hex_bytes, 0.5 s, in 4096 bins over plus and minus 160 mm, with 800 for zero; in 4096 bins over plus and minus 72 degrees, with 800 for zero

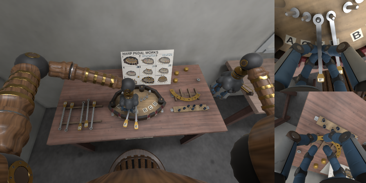R 534 713 430, 0 100 0, -97 0 23, 28, tips 0 -24 179, 24 0 179, 0 24 179, -24 0 179. L -55 846 379, -1 100 -3, 86 3 52, 12, tips 0 15 177, 16 -3 177, 3 -16 177, -14 2 177. Base. Head -4 58. Camera 935, 0 85 53, 100 0 0

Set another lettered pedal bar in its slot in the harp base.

800800800800800800D9F80080080080080080080080080080080080080A80692D800800800FFF8008008008008008007F2800800800800800800800800800800
